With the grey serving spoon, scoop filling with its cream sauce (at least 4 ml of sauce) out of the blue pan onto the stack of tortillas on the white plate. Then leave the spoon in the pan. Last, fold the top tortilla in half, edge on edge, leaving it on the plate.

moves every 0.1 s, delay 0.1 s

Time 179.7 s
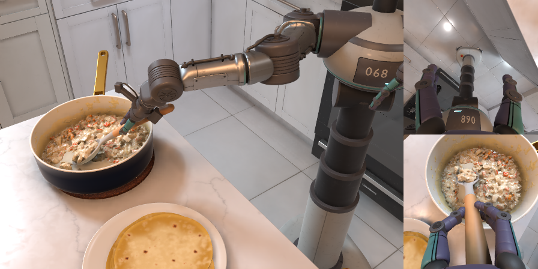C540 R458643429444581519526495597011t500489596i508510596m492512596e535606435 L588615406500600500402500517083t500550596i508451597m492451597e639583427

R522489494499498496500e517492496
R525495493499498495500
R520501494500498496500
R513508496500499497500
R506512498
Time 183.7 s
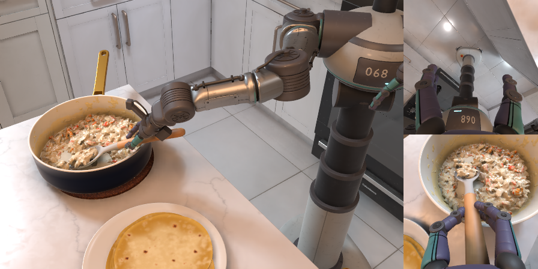C540 R460653428436575520525495597011t500489596i508510596m492512596e541614432 L588615406500600500402500517083t500550596i508451597m492451597e639583427

hold
hold
hold
hold
hold
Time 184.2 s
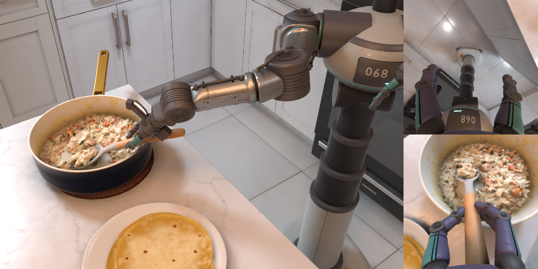C540 R460653428436575520525495597011t500489596i508510596m492512596e541614432 L588615406500600500402500517083t500550596i508451597m492451597e639583427

hold
hold
hold
hold
hold
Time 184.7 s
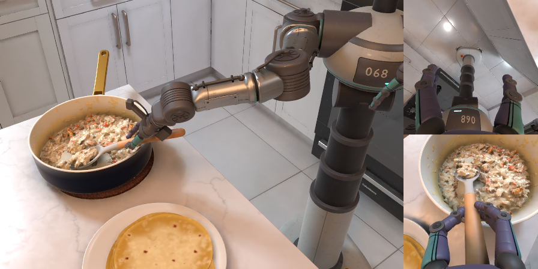C540 R460653428436575520525495597011t500489596i508510596m492512596e541614432 L588615406500600500402500517083t500550596i508451597m492451597e639583427

Rt500526484i500480489
hold
hold
hold
hold
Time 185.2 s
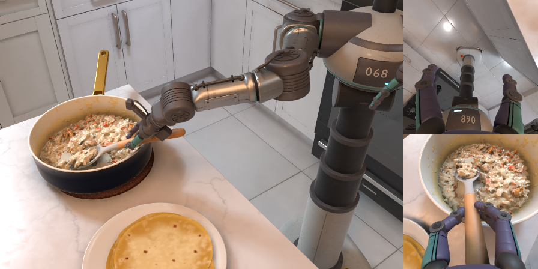C540 R460653428436575520525495597011t500489596i508510596m492512596e541614432 L588615406500600500402500517083t500550596i508451597m492451597e639583427

hold
hold
hold
hold
hold
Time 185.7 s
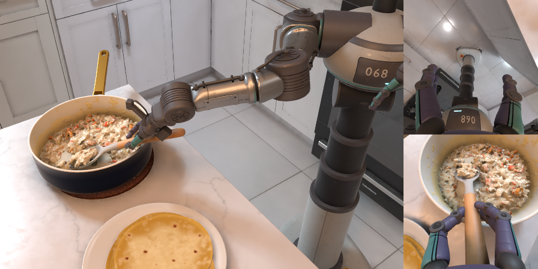C540 R460653428436575520525495597011t500489596i508510596m492512596e541614432 L588615406500600500402500517083t500550596i508451597m492451597e639583427

hold
hold
hold
hold
hold
